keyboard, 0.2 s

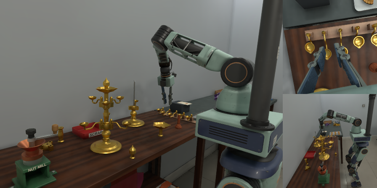R 190 289 1354, 15 96 23, 81 1 -58, 27. Base. Camera 413, 1 18 98, 100 -3 0

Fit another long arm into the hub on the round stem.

> d37 f17 w12 i2 e4 l2
